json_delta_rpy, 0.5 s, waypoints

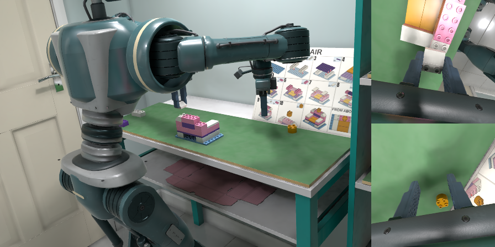R 490 -201 100, -1 0 -100, 84 54 -1, 44. L 327 49 146, 1 1 -100, -100 -6 -1, 30. Base. Camera -535 -880 531, 64 68 -35, 69 -71 -12

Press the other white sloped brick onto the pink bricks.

{"right": {"position": {"x": 49.5, "y": -72.2, "z": -36.7}, "rotation": {"roll": -0.5, "pitch": -0.5, "yaw": 10.2}}, "left": {"position": {"x": -8.6, "y": -99.3, "z": -8.5}, "rotation": {"roll": -0.3, "pitch": 0.3, "yaw": -3.7}, "grip": 0.00}, "base": {"forward": 0.0, "left": -0.1, "turn_left": 0.0}}
